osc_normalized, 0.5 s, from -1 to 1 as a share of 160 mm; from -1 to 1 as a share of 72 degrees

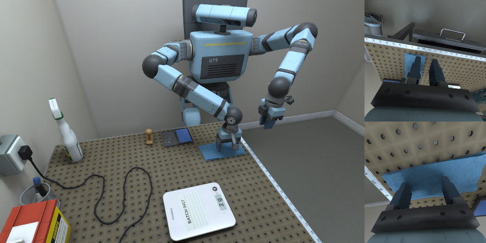R 666 -189 28, 0 0 -100, -4 -100 0, 69. L 691 -33 152, 0 0 -100, 100 0 0, 22. Camera 1247 -561 651, -78 21 -59, 25 97 2

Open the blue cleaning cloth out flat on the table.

[0.101, -0.220, 0.078, 0.001, -0.001, -0.488, -0.01, 0.028, -0.299, -0.257, 0.000, 0.000, 0.000, 0.53]
